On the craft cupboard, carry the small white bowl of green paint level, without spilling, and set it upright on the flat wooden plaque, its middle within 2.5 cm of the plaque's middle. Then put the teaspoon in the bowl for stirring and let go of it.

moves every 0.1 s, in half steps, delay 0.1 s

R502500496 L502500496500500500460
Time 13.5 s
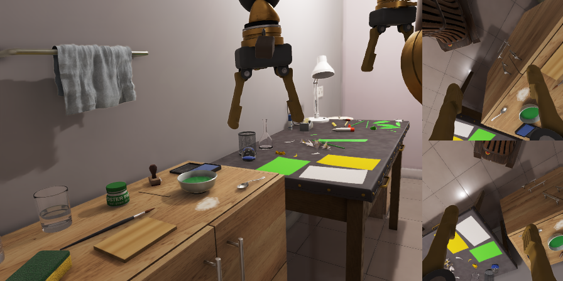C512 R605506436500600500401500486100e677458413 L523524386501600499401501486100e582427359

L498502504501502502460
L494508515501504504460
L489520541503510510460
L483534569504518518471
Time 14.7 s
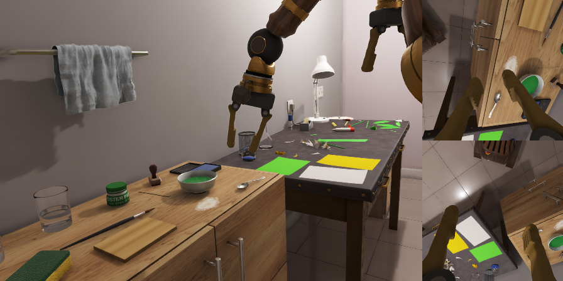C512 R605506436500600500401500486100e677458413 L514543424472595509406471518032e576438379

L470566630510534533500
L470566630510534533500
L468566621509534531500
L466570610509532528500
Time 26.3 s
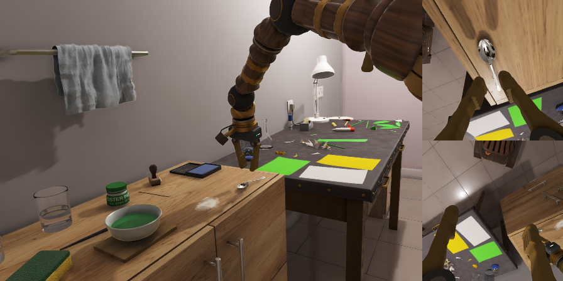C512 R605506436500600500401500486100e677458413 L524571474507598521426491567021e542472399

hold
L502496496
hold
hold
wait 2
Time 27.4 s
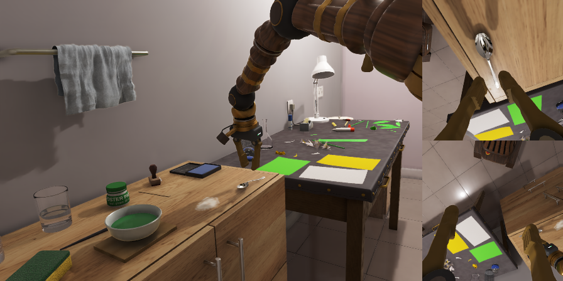C512 R605506436500600500401500486100e677458413 L525571475508597521426492567021e543474400

L504508495
L503520498
L506540501
L508556504501500502500
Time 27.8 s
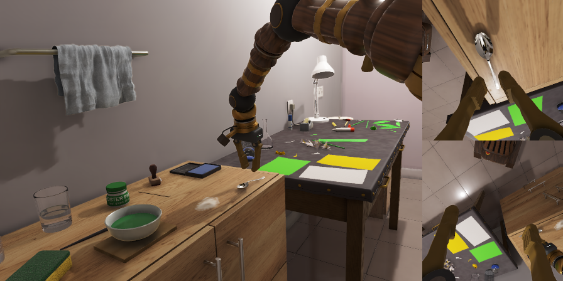C512 R605506436500600500401500486100e677458413 L525573476508597521426492567021e543475400

L508560504
L508554504
L506538501
L504526499
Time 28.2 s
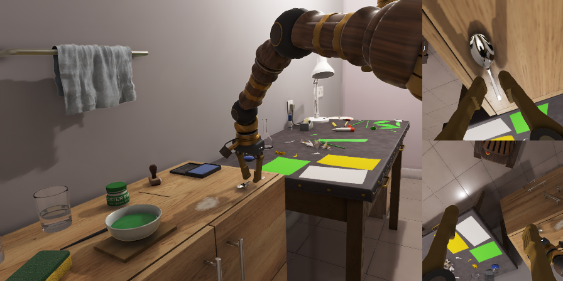C512 R605506436500600500401500486100e677458413 L526582477508597521426491567021e543483402

L504514495
hold
L502506493500500500479
hold
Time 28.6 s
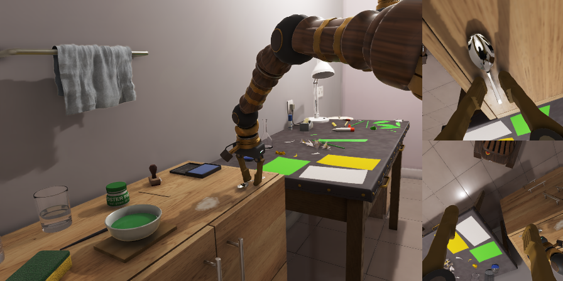C512 R605506436500600500401500486100e677458413 L526584478508597521426491567021e543486403

hold
L496504498
hold
hold
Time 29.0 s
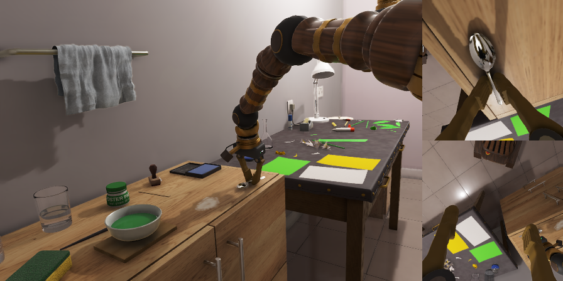C512 R605506436500600500401500486100e677458413 L527584478508597521426491567004e543486403

hold
hold
L501494492
L501482492
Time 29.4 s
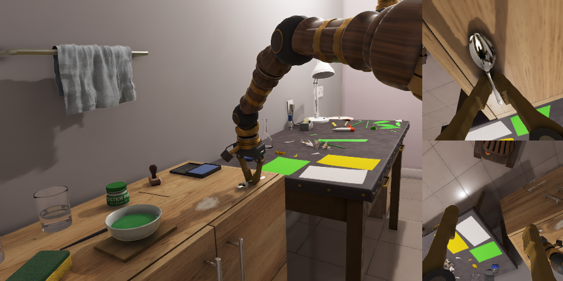C512 R605506436500600500401500486100e677458413 L527584478508597521426491567004e543486403

L501460492
L499438493
L501438492
L501450494
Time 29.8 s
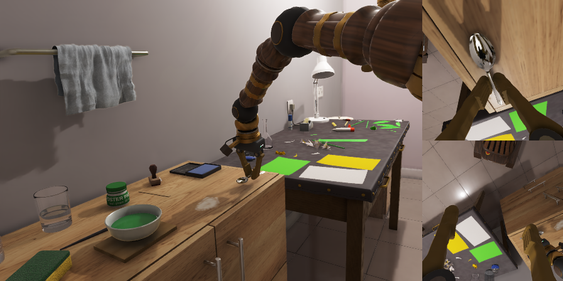C512 R605506436500600500401500486100e677458413 L526578478508597521426491567004e543483402

L501470494
hold
hold
hold
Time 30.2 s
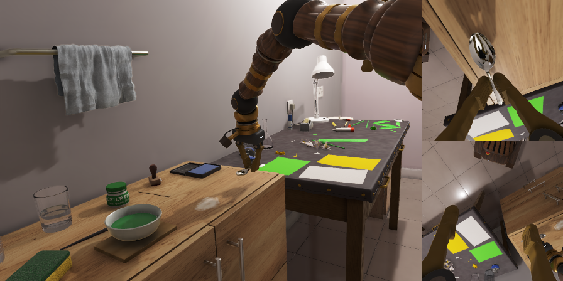C512 R605506436500600500401500486100e677458413 L526574478508597521426491567004e544479401

hold
L496488488
L488476481e501524507
L473456468503496498500
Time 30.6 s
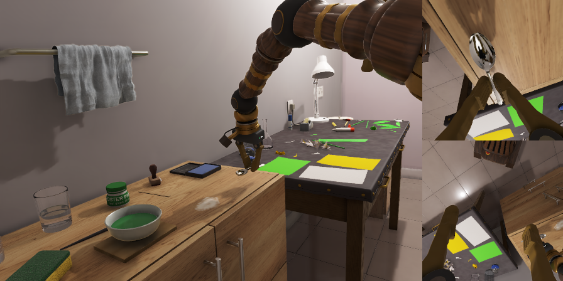C512 R605506436500600500401500486100e677458413 L526573478508597521426491567004e544478401

L457440455506494495500
L436432438511490491500
L421438425514486489500
L411454415517484486500
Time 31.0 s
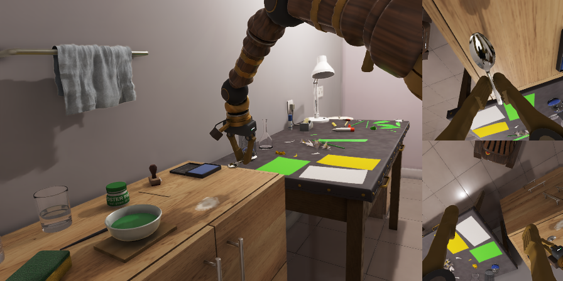C512 R605506436500600500401500486100e677458413 L519564471510596525424491564004e540469396

L407472410517484486500
L403486405517484486500
L402494404517484486500
L401496402517484486500
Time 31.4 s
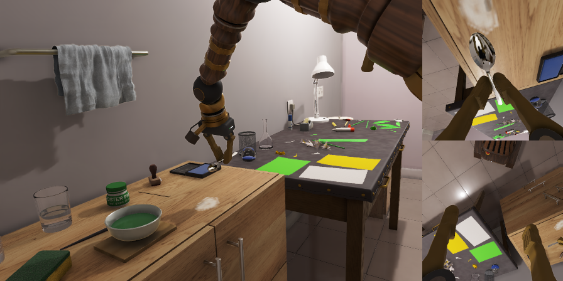C512 R605506436500600500401500486100e677458413 L503560457514592536418491556004e524460382

L401496405517484486500e417530426
L399496403517484486500e424536425
R502498496 L401496405517482486500
L401498402517482486500
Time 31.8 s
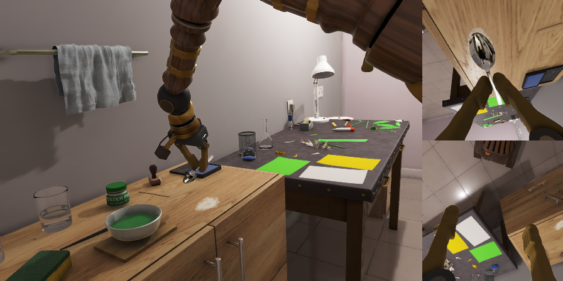C512 R605506436500600500401500486100e677458413 L487560443517587546412492547004e508461365

L401496402517484486500
L401496402517484486500
L402496404517484486500
L410504410516484488500
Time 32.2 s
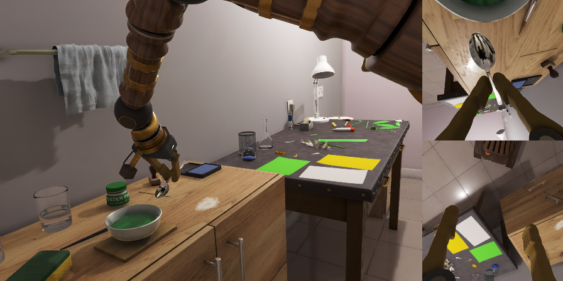C512 R605506436500600500401500486100e677458413 L471559428519580556408496538004e497467347

L422516419514486489500
L442534439511488491500e475566487
L460548455509490493500e478570502
L479550470
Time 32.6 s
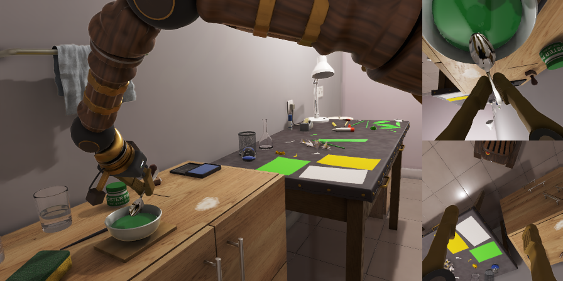C512 R605506436500600500401500486100e677458413 L458563417520575564405499531004e492475335

L491544482
L500534487
L503526490
L504514492
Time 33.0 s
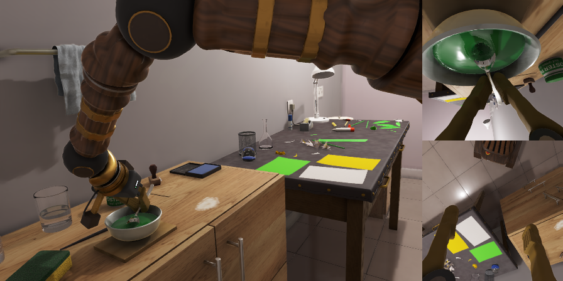C512 R605506436500600500401500486100e677458413 L456571415520573565404500530004e489483334

hold
hold
hold
hold
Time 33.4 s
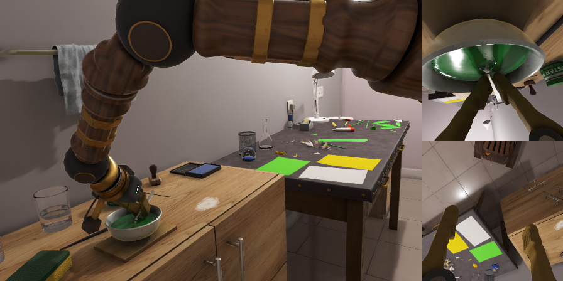C512 R605506436500600500401500486100e677458413 L456573415520573565404500529004e489486334

hold
hold
L507494492
hold
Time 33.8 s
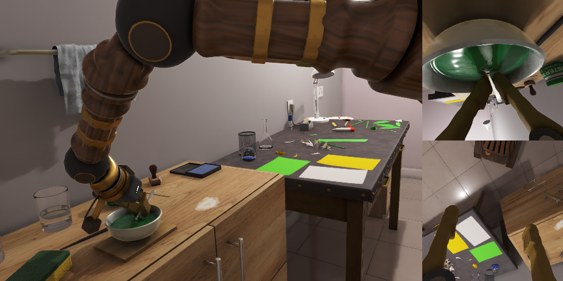C512 R605506436500600500401500486100e677458413 L456573415520573565404500529004e489486334

hold
hold
L504494492500500500514
hold
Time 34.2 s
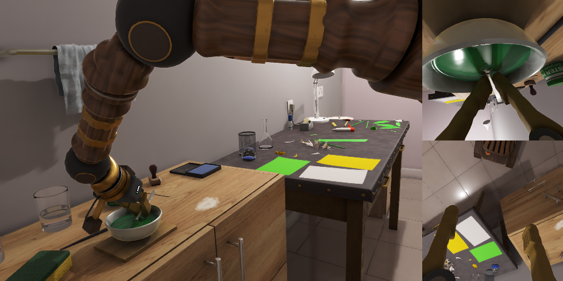C512 R605506436500600500401500486100e677458413 L456573415520573565404500529004e489486334

hold
hold
L504490492
L503482488
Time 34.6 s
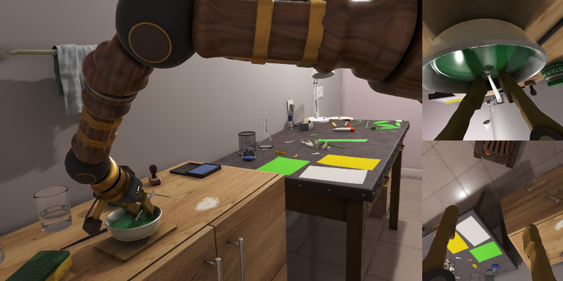C512 R605506436500600500401500486100e677458413 L456573415520573565404500529020e489486334

L501470482
L499446476
L498424471
L498398471
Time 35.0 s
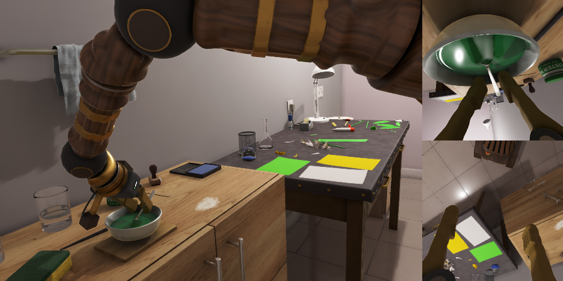C512 R605506436500600500401500486100e677458413 L456569413520573565404500529020e489483333

L499382476500500500540e527420522
L499380483e534418540
L500390487e536426553
L501414492e531446552
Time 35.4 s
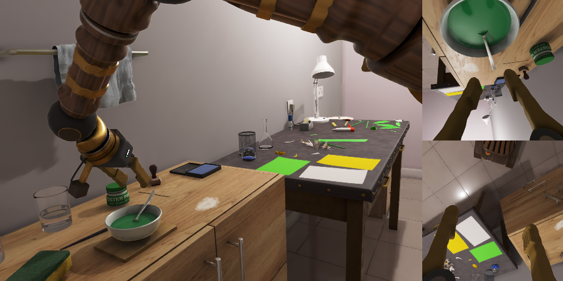C512 R605506436500600500401500486100e677458413 L455552410520573565404500529046e493470332

L501438494e521468547
L502462496e512488539
Le505502532
hold
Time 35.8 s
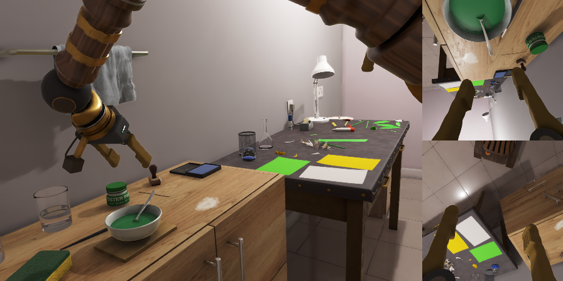C512 R605506436500600500401500486100e677458413 L455542410520573565404500529060e498461335

hold
hold
hold
hold
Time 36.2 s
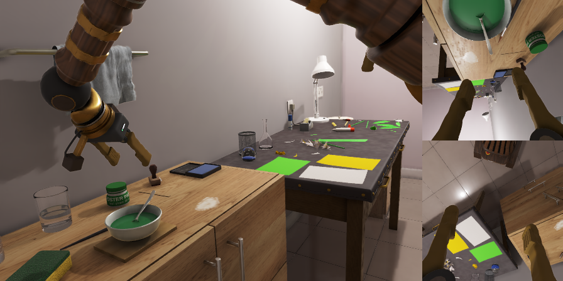C512 R605506436500600500401500486100e677458413 L455542410520573565404500529060e498460336

hold
L501498494
hold
hold
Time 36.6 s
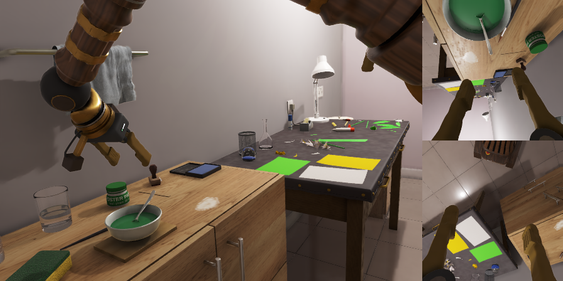C512 R605506436500600500401500486100e677458413 L455542410520573565404500529060e498460336

hold
L504496495
hold
hold
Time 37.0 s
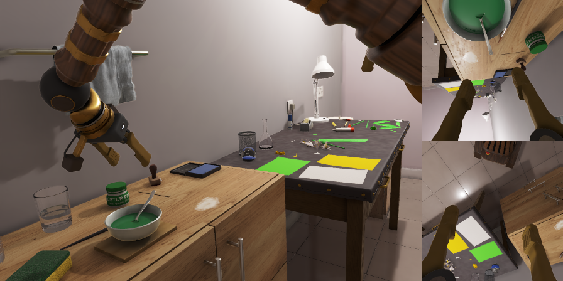C512 R605506436500600500401500486100e677458413 L455542410520573565404500529060e498461336

hold
hold
hold
hold
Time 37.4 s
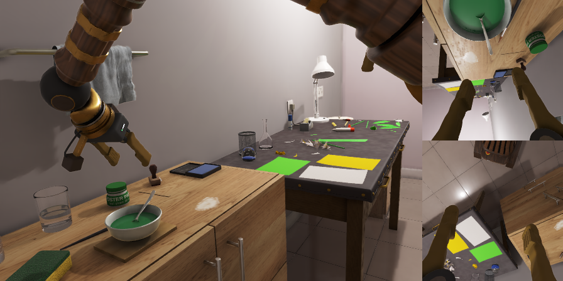C512 R605506436500600500401500486100e677458413 L455542410520573565404500529060e498460336

hold
hold
hold
hold
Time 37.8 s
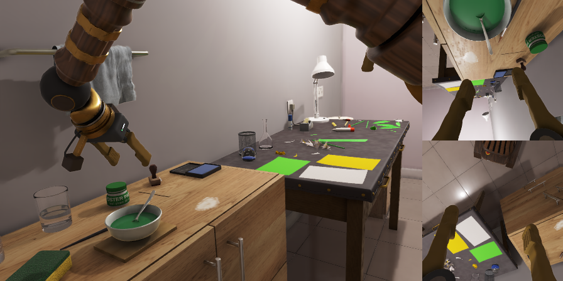C512 R605506436500600500401500486100e677458413 L455542410520573565404500529060e498460336

hold
hold
hold
hold
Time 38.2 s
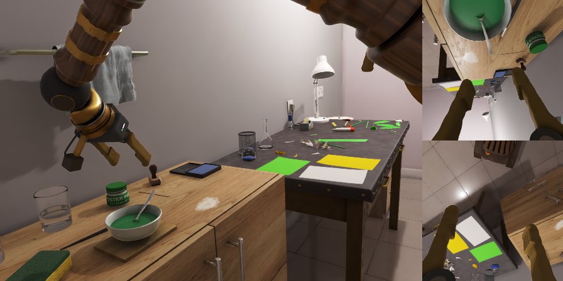C512 R605506436500600500401500486100e677458413 L455542410520573565404500529060e498460336

done
